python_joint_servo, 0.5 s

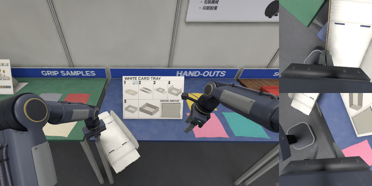R joints 0 15 -2 97 -6 63 -70, 458 -227 1013, 9 25 -97, 94 -34 0, 50. L joints 1 40 -4 95 -25 47 50, 499 245 836, -1 2 -100, 59 -81 -2, 2. Torso joints 483. Base. Camera 60 0 1511, 80 0 -61, 0 -100 0
right.servo_j([-0.004, 0.258, -0.032, 1.691, -0.101, 1.102, -1.224])
right.gripper.move(0.050)
left.servo_j([0.009, 0.703, -0.078, 1.650, -0.438, 0.819, 0.872])
left.gripper.move(0.002)
torso.move(0.483)
base.move(0.000, 0.000, 0.000)

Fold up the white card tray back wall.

left.servo_j([-0.149, 0.712, -0.143, 1.713, -0.379, 0.786, 1.209])
left.gripper.move(0.000)
